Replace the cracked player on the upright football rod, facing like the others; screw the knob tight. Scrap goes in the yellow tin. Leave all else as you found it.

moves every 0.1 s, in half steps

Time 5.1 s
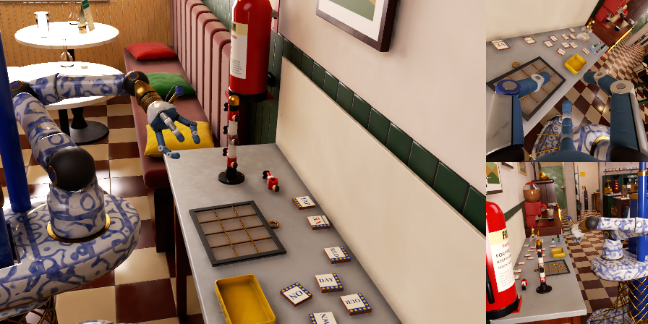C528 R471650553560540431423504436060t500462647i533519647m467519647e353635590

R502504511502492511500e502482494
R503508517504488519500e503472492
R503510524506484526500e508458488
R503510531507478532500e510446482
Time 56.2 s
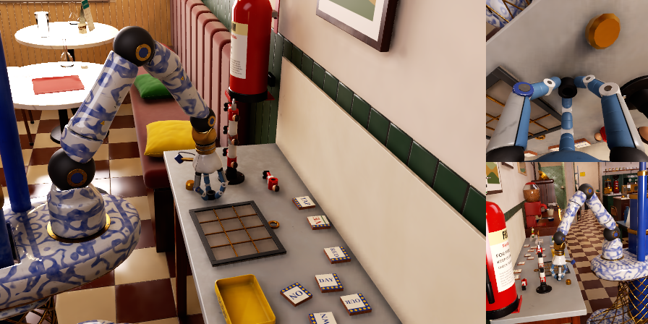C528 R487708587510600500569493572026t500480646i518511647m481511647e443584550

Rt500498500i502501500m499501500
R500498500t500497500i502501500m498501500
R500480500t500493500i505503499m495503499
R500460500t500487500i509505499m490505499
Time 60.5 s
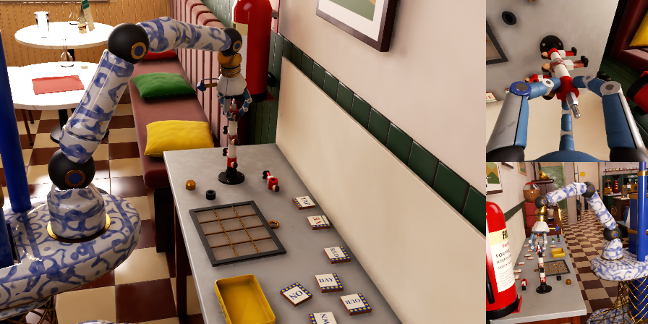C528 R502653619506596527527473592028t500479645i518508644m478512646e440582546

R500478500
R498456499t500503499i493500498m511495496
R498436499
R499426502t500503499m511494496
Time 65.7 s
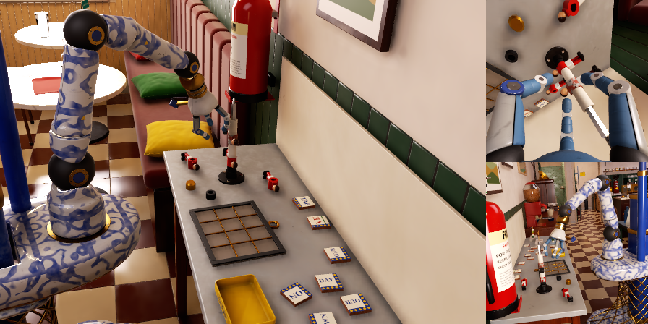C528 R489663611530590531561457567050t500467646i528516647m471517647e418574538

R557474503497520508500
R557492527498510503500
R551502538499504502500
R539506535
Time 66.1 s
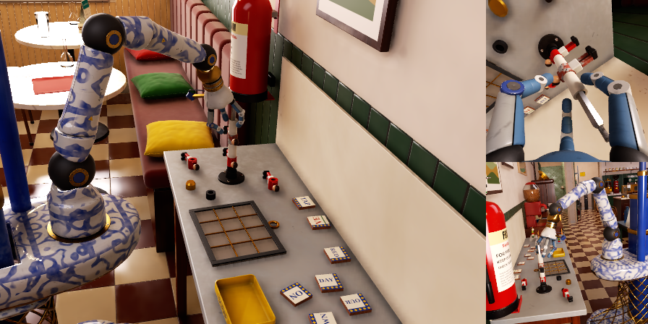C528 R500661616529592528567460563050t500467646i528516647m471517647e427576543

R528504527
R513502514
R504500505
hold
R500500500
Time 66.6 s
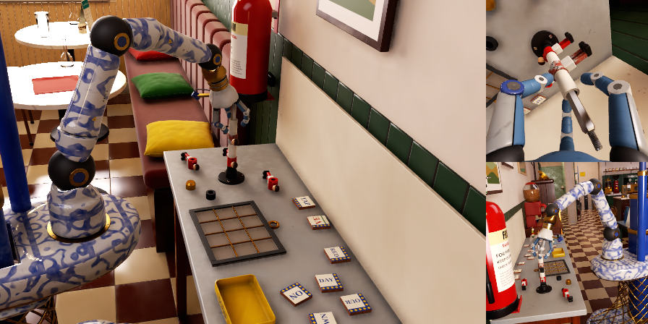C528 R502662619529591528567460563050t500467646i528516647m471517647e430578546

hold
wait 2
Rt500505500i495497500m505497500
R497500501t500511500i490494500m510494500
Rt500512500i490494500m511494500
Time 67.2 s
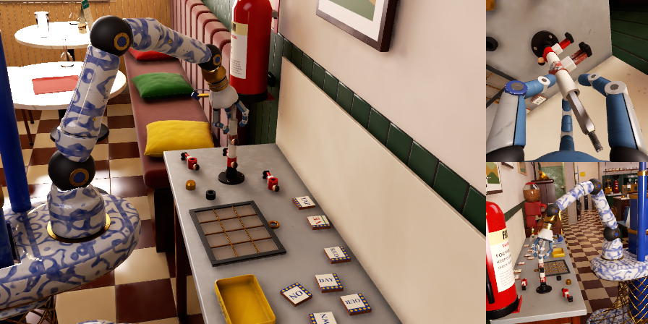C528 R502662619529591528567459563037t500474647i523513647m477513647e430578546

Rt500512500i489494500m511494500
Rt500502499i497498499m503498499
Rt500505498i493496497m507496497
Rt500508496i488493494m512493494
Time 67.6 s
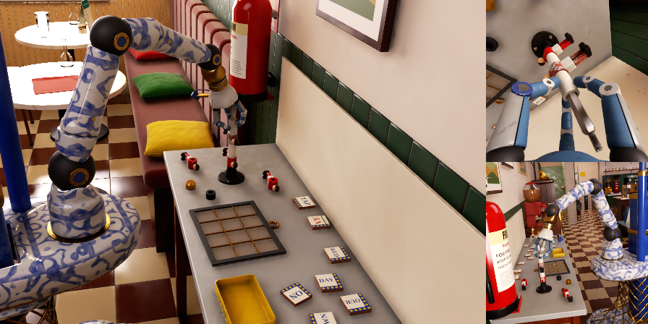C528 R502662619529591528567459563025t500480646i518510646m482510646e430578546

Rt500510495i487493493m514493493
Rt500509496
hold
R500496500
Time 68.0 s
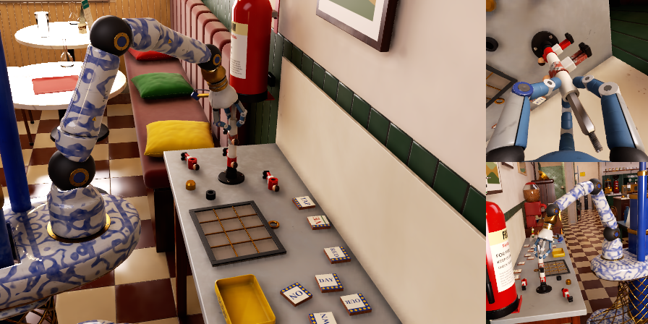C528 R502662619529591528567460563023t500481645i517509646m483509646e430578546

R500478500
R500456500
R500436500
R500424500
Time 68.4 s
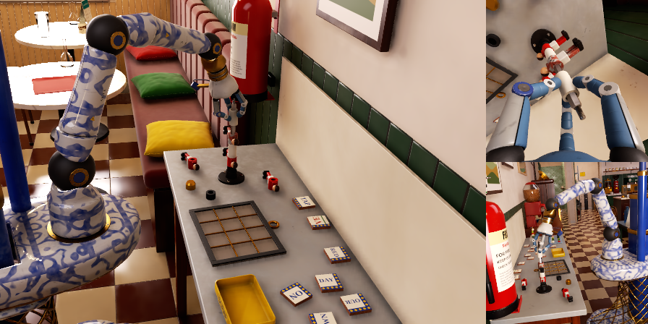C528 R502652619529591528567460563023t500481645i517509646m483510646e428577545

R498420499
R498418499
R500420500
R501422498i487496495
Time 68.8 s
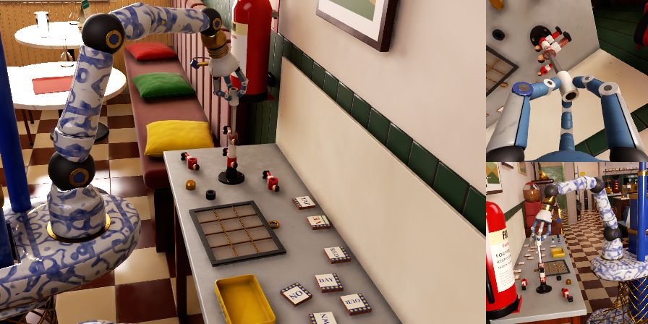C528 R502635619529591528567459563023t500481645i517509646m483510646e426576544

R504432491499502497500
R509452477502504494500
R515502457503506492500
R521552439504508491500
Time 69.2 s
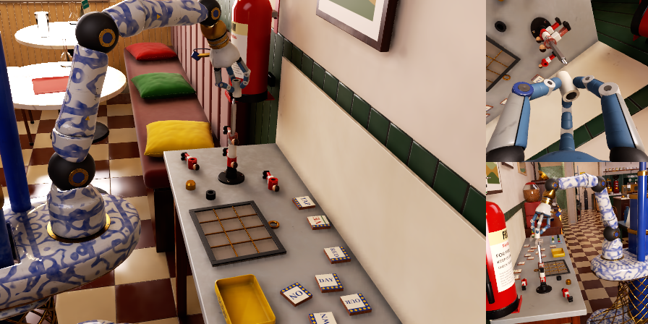C528 R504630612534590528567456560023t500481645i517509646m483510646e424575541

R525578432504510491500
R524582434503510492500
R524588448501510498500
R523596463501508503500
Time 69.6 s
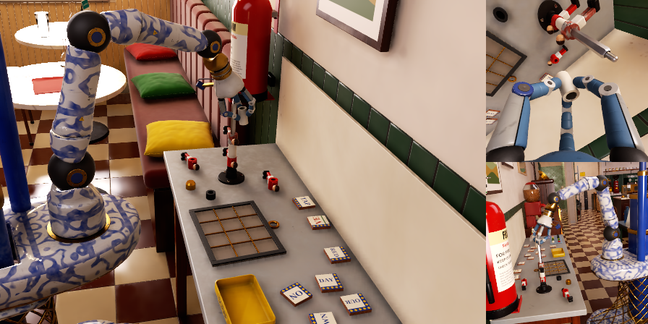C528 R510648600539588528569452554023t500481645i517509646m483510646e420574537

R526602477498508506500
R524602483497508508500
R524604487495510511500
R525604488494510513500
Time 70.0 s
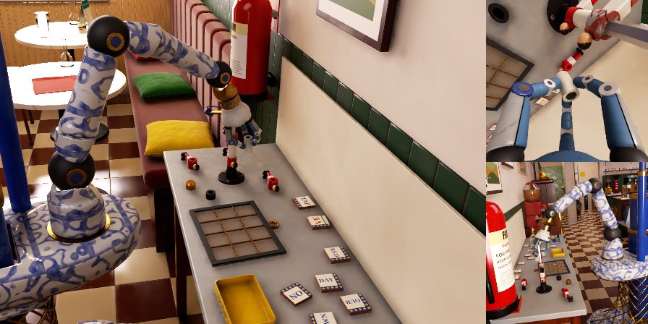C528 R515670597535591523575458551023t500481645i517509646m483510646e430577541

R524604490494508513500
R524602490494508513500
R518596491493506510500
R515588493494506508500
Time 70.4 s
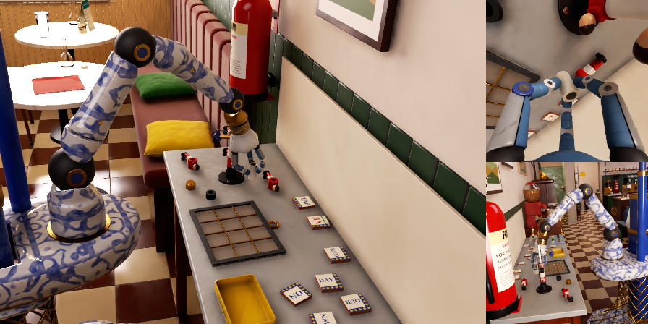C528 R519691595528595517581468549023t500481645i517509646m483510646e444584548

R508572496
R504556498
R498540499
R498526499
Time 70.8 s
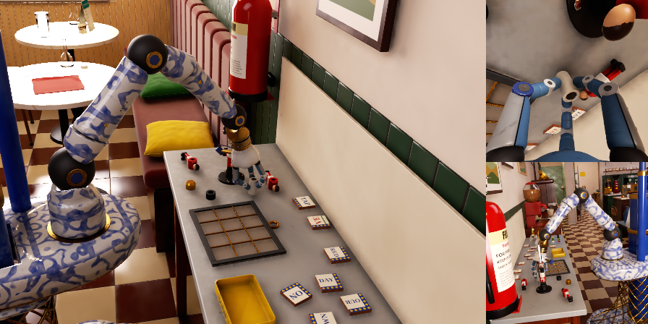C528 R519702594527595516582469548023t500481645i517509646m483510646e450590551

R498512499
hold
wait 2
Rt500504499i493498497m507497497
Rt500501500i499500500m501500500
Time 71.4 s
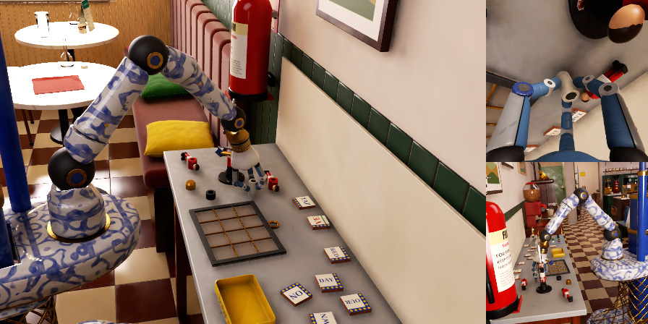C528 R519703594527595516582469548023t500481646i517510646m482510646e450590552

Rt500499500i501500500m499500500
R502502501t500498500i501501500m499501500
Rt500498500i502501500m499501500
R500496500t500497500i502502500m498501500
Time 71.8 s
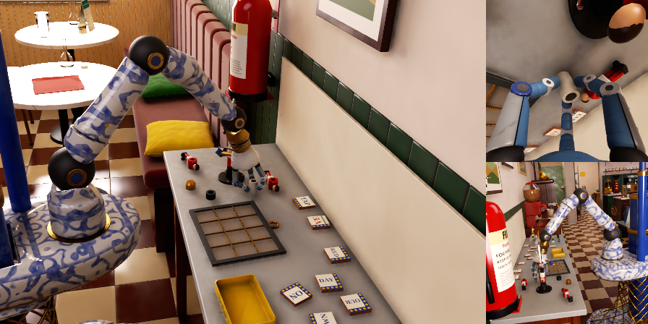C528 R520703594527595516582469548028t500479646i519511646m481511646e451590552

R500478500t500491500i508505500m492505500
R500456500t500486500i511507500m489507500
R500440500i510506500m490506500
R496430499500498500500
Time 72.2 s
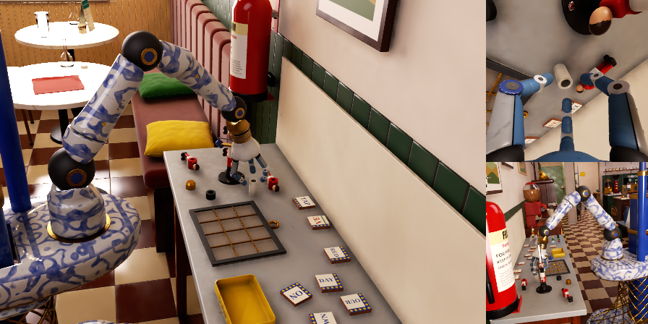C528 R519694594527595516582469548052t500466646i529517646m471517646e447587550

R486428495499488494500
R474428492499478487500
R465434491498472482500
R461438490498470482500
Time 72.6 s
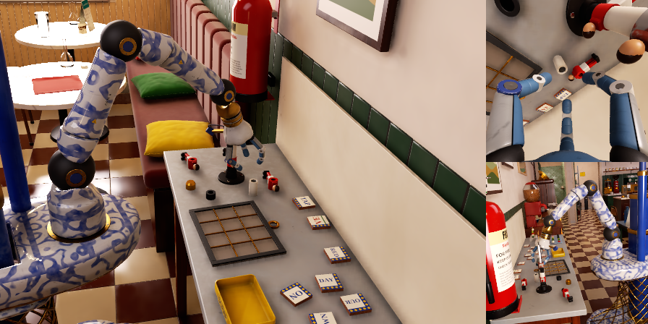C528 R514679593533592520570461561055t500465646i531518646m469518646e437580543

R459440489495468482500
R458440488494468484500
R460440492493468485500
R461444497494466488500
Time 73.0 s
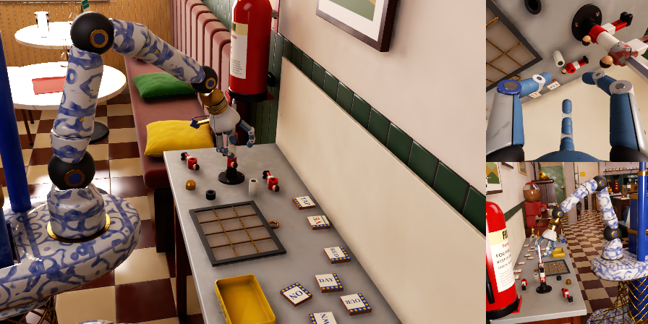C528 R506667591539589525549457576055t500465646i531518646m469518646e423574536

R467460516498464496500
R476478532504466505500
R484492540511470512500
R490496539519472515500
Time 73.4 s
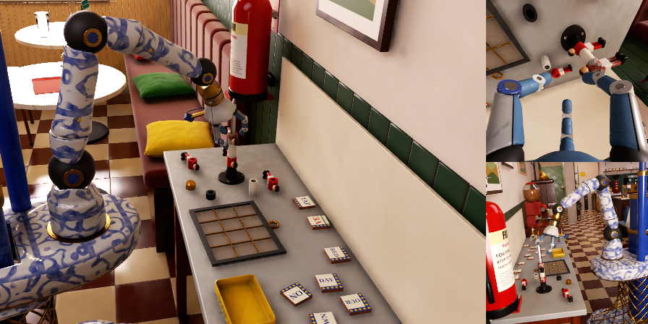C528 R500662597528589537532455584055t500465646i531518646m469518646e419573534

R493498539522474518500
R498500542522476518500
R505502552515484513500
R510502563508492506500
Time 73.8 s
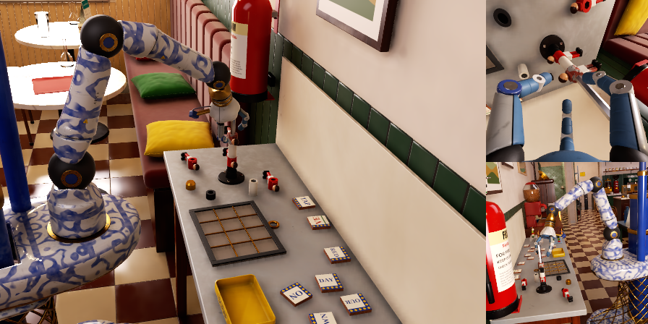C528 R500662608513585551525448582055t500465646i531518646m469518646e428576535

R514506568503496502500
R514514561
R510536538
R503552517
